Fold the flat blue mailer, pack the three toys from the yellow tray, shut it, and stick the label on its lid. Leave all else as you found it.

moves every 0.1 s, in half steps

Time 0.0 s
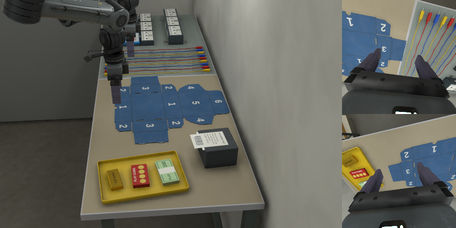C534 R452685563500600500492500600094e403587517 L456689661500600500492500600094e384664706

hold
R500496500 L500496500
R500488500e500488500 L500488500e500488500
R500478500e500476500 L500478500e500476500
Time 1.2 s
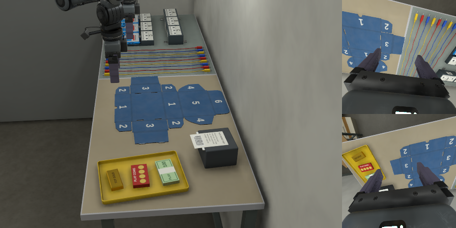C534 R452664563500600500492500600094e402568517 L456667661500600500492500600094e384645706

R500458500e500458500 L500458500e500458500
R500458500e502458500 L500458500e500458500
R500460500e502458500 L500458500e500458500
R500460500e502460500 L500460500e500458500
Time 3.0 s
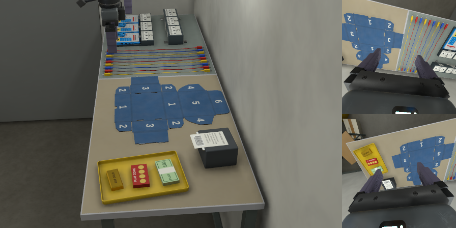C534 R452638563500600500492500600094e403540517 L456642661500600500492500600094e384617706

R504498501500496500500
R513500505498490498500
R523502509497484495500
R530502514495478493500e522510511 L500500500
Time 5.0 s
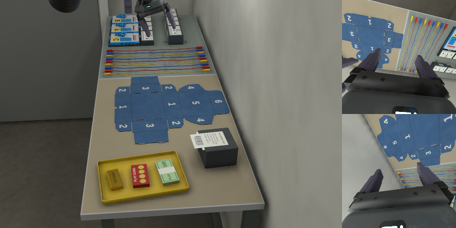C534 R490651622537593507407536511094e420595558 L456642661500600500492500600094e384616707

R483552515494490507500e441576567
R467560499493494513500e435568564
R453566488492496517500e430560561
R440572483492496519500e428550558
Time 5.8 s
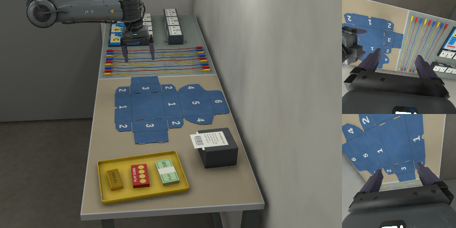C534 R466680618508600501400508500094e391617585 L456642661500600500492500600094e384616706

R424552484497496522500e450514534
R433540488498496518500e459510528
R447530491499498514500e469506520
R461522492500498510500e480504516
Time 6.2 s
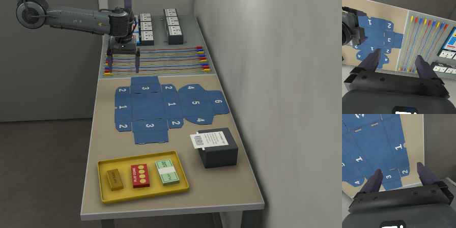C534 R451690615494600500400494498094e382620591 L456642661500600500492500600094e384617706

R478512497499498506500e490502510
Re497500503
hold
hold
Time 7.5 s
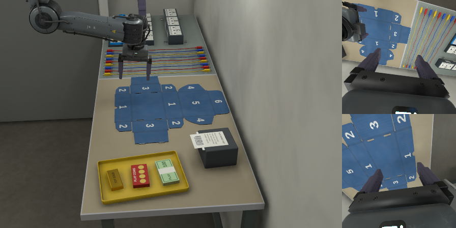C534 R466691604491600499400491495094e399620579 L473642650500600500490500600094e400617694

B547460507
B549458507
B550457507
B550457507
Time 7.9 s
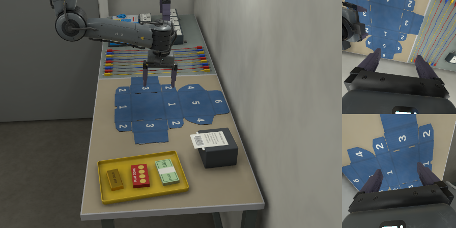C534 R487691591492600499401492494094e423620564 L493642637500600500488500599094e422617679

B549458507
B547459506
B544462506
B539466505
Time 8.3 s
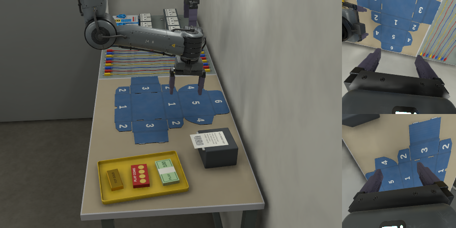C534 R515691575492600499401492491094e448620549 L519642622500600500486500599094e445617664

B534471505
B528476504
B522482503
B514488502
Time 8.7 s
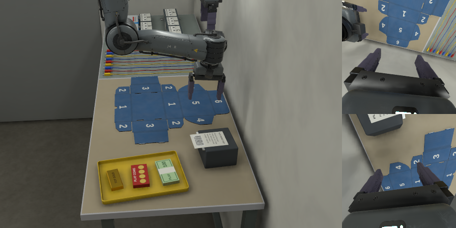C534 R530691567492600499401492490094e463620540 L534641614500600500485500599094e458617655

B506494501
hold
hold
hold
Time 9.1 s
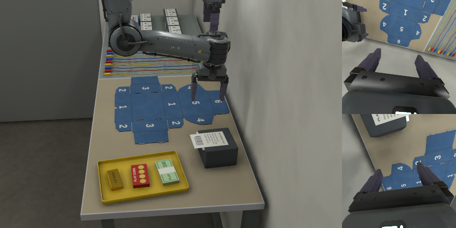C534 R531691567491600499401491490094e465620539 L535642613500600500485500599094e460617654

hold
hold
hold
L493536503493522492460
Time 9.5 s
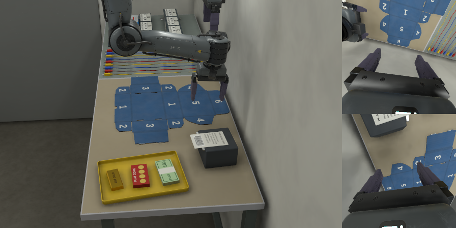C534 R531691567492600499401492490094e465620539 L535642613501600499487501599094e460617654

L484572507487546483460
L476588509486554481460
L480584508486552481500
L482582506486552481460
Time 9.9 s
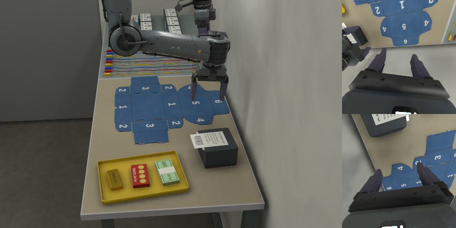C534 R531691566492600499401492490094e465620539 L531661615512598486528511595060e443620655

L478584506486552481460
L478584506484552480466
R501502506500500500461 L478582506484552480500
R509518543e514498493 L478582506486552481500
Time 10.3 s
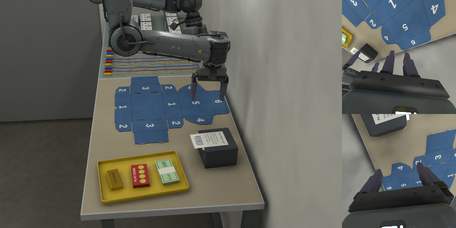C534 R531692568492600499401491490094e465620539 L526680616517593468565514575021e430618649

R515534583 L476582507486552481500e499500504
R516542599 L478580510486552481500e513506523
R518542600 L478580510486552481500
R516542597 L476580505486552481500
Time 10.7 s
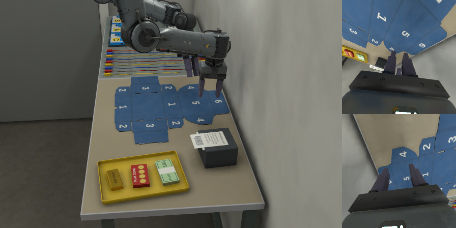C534 R535700587491600498401491490055e476618540 L521696617515587454588510546020e433619653

R517546596502500500500 L478582506486552481500
R514562581 L485584505487546485500
R511578555 L491582502490534488500
R507572526 L496566501495518493500
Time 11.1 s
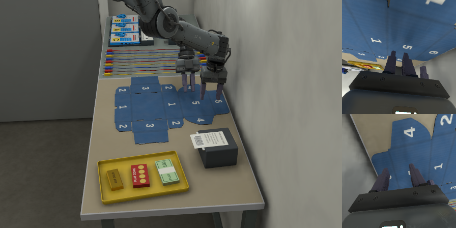C534 R538716605491600499401491490055e490613552 L518716617507580441599500512020e446620664

R501556506 L496550501
R498530500 L498540502
R500510498 L500534500
L500520500
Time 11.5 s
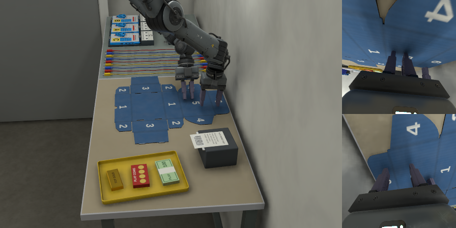C534 R538722605491600499401491490055e494611557 L517723618506580440599500511020e455619665

hold
L500510500502500500500
R500498500
hold
hold
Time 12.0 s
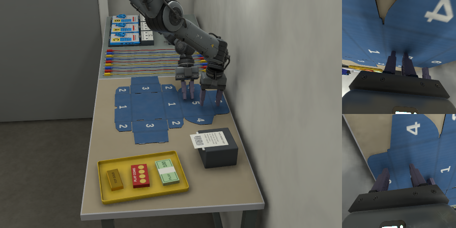C534 R538722605491600499401491490055e494611557 L517723618506580440599500511020e455619665

R500500498500498500500 L481510494
L462510488
L441510481e446506486
L433510480e444506484
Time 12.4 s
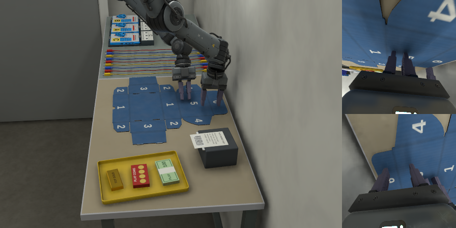C534 R538721605491600499401491489055e494611557 L513723616507580441599499511019e448620664

L435510480
L439510481
L446510484
L458510487
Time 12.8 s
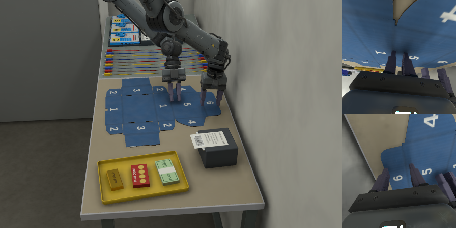C534 R538721605491600499401491489055e494611557 L503723613507580441599499511019e437620662

L471510492
hold
hold
hold
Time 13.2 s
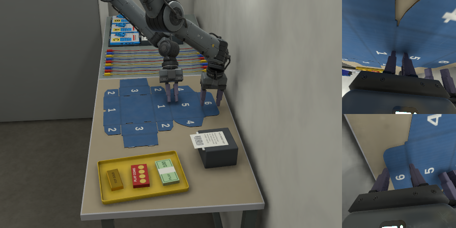C534 R538721605491600499401491489055e494611557 L501723613507580441599499511020e436620662

L471510504
L456508513
L454510517
L464510515
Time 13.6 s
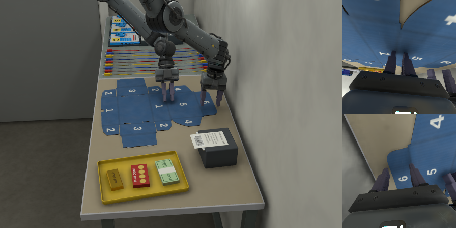C534 R538722604491600499401491489055e494611557 L496723614507580440599499511019e431620663

L477510512
hold
hold
hold
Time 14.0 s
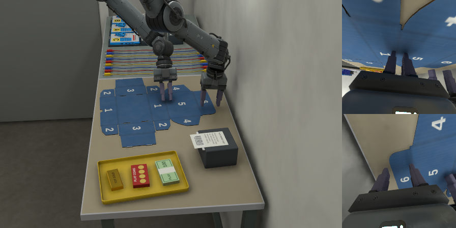C534 R538721604491600499401491489055e494611557 L495723615507580440599499511020e430620664

R496504520500494500500 L492512507
R496510536500490500500 L499514506
R498516530500492500500
R498518508
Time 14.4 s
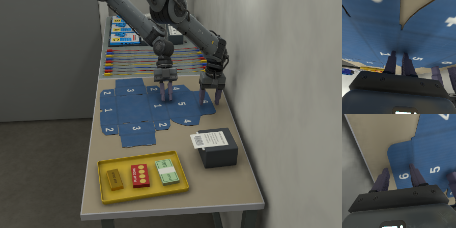C534 R537724610491600499402491484055e497607565 L495723615506579440599500511020e431620664

R495514497 L498516508
R492508498
R480506496
R468508495
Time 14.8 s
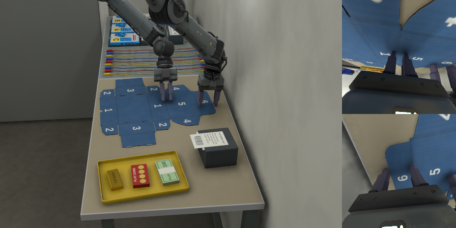C534 R536725609493600499402492484056e496608565 L495723615506579439599500510020e431620664

R471504494
R477496495
R476484497
R472474496
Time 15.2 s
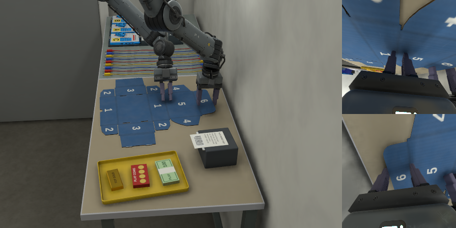C534 R535722609494600499401494484057e493611559 L495723615506579439600501510020e431620664

R466466495
R460466494
R464478495
R478494497
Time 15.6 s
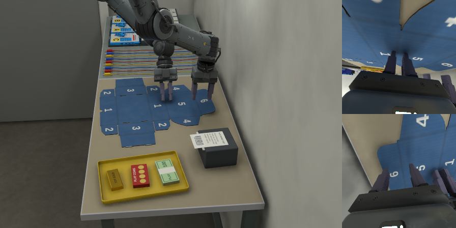C534 R529716608492600498402492484055e486615551 L495723615506579439600500510020e432620664

R529496506
R561502513
R545532510
R510558502
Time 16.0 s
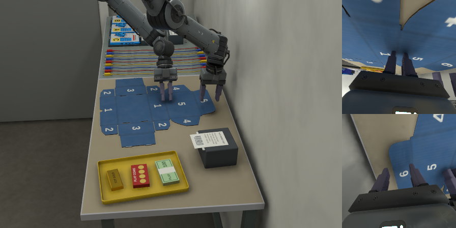C534 R538721609491600499402491484055e495610560 L495723615506579439600500510020e432620664

R480544496e493498525
R469514493e462524478
R471492490
R479480493
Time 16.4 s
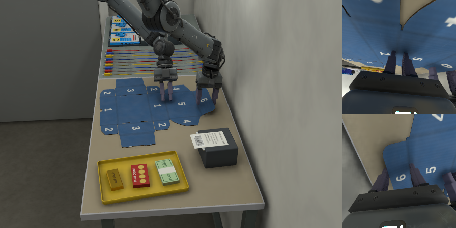C534 R534723609492600499402492484056e491612560 L495723615506579439600500510020e432620664

R475476493
R471474492
R465476491
R459480489
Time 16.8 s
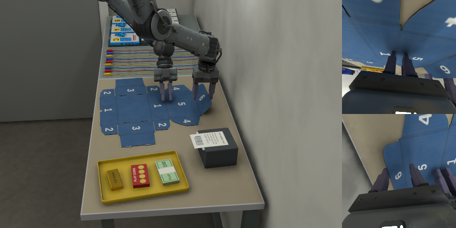C534 R531716609493600499402493484056e485615552 L495723615506579439600500510020e432620664

R455484489498500512500
R451490488495500522500
R453494492495500523500
R451500492495498523500
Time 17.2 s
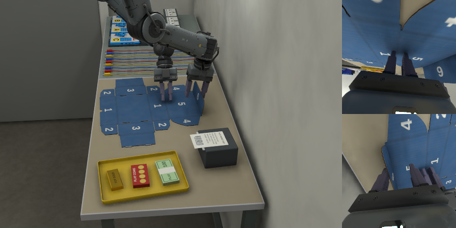C534 R521713607480598497403480485056e480617553 L495723615506579439600500510020e432620664

R455506492495498522500
R455514492496500520500
R458524493
R465532493499498506500
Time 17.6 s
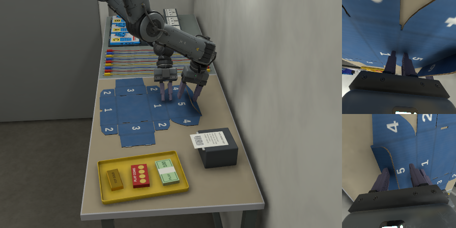C534 R513716606471596496406470485055e479617556 L495723615506579439600500510020e432620664

R475534495
R484528497
R492516498
R498502500
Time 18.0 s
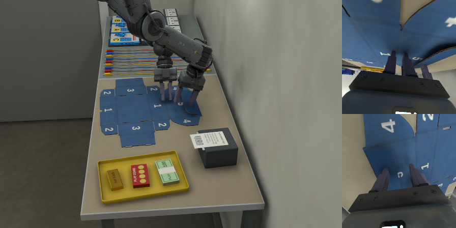C534 R511720605470595495406470484055e480616556 L495723615506579439600500510020e432620664

R510482500
R519464496
R514458464
R495466425
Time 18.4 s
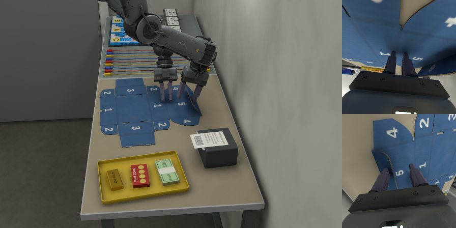C534 R514713600470595496406470484055e477617554 L495723615506579439600500510020e432620664

R468484409500500490500
R446498415502498480500 L505512507
R429504422503498476500 L529502506504492501500
R432504426503498474500 L554484507504488499500
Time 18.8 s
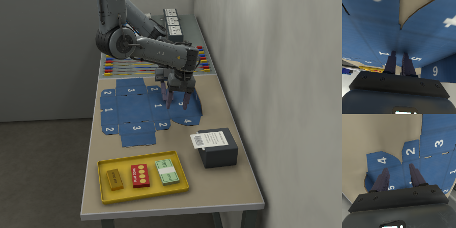C534 R502712582485599497403485483055e459620532 L498723616507580441599501513020e433620664

R432504435503496474500 L549458502502490498500
R425506439505496475500 L515440497500496500540e466496487
R414510443505496477500 L496460501502500500540e471496490
R423510447505498477500e498446405 L496488501502500500540
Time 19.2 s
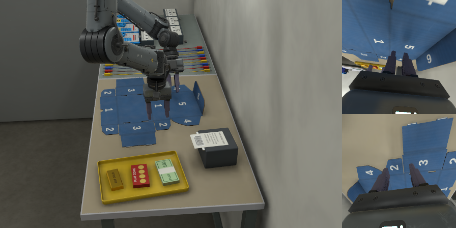C534 R485713569504600500402504480055e454610502 L502713615509581442599500516020e429620662

R458504467 L503498503500500500540
R486502489501500494500 L500500502500500500540
L502500502500500500540
R502502500 L500502500500500500532
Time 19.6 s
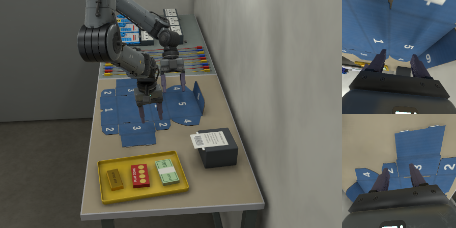C534 R481714566509600502403509479055e454606496 L502713616509581441599500516068e429620662

hold
L500500500
hold
hold
hold
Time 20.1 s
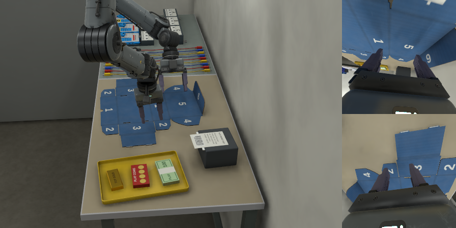C534 R481714566509600502403509480055e454606496 L502713616509581441599500516085e429620662

B496501499
B485502498
B471504496
B458506494
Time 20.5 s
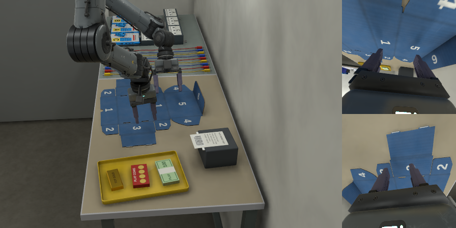C534 R473714566509600501402509481055e446606495 L494713615509581441599500515085e423620662

B449507493
B445508492
B446508492
B451507493
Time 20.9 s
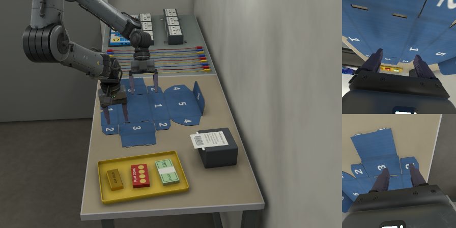C534 R447714565509600501402509483055e420606495 L469714613507581441599500513085e401620662

B461505494
B475504496
B490502499
hold
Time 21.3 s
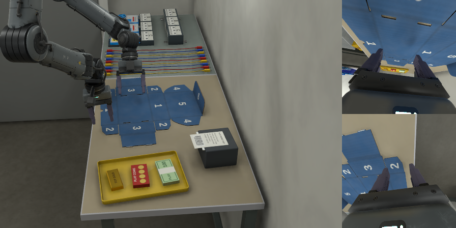C534 R437714565509600501402509484055e406606495 L460714613507581441599500512085e389620662

hold
hold
hold
hold
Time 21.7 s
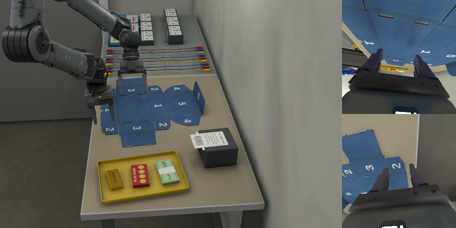C534 R438714565509600501402509484055e407606495 L461713613507581441599500512085e389620662

hold
R496506540500500500506 L523508499498498500500
R489510580 L548518496
R491512600 L561520501498498500500
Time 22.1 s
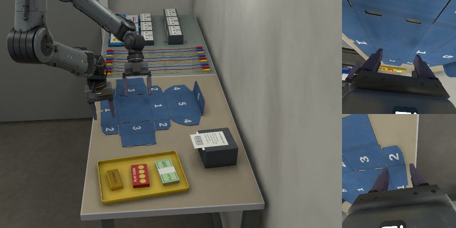C534 R437715573509600501402509484056e408609501 L466715613508580440599500513085e395620662

R491516592500502500500 L558520498498496500500
R487530579 L555520493498496500500
R490542565 L550520494498498500500
R498538538 L533520499
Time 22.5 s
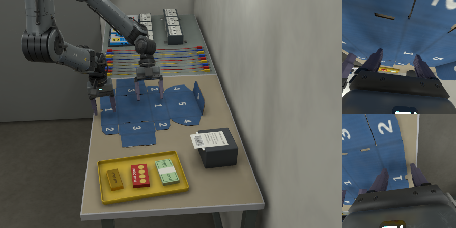C534 R435722592509600501402509485061e410617517 L479720612509579439599500515085e411620662

R501526513 L508522500
R501516496 L485526501
R506508499 L477526503
R523504505 L478524506
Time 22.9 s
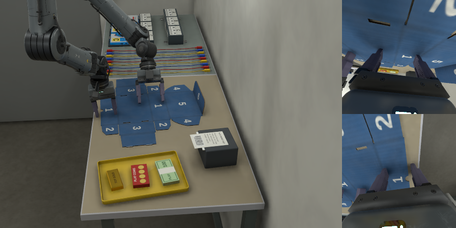C534 R435725592508600501402508484062e411617521 L479723612510578438599499515085e415619662

R538504506 L476524505
R532500505
R526492503
R528478504
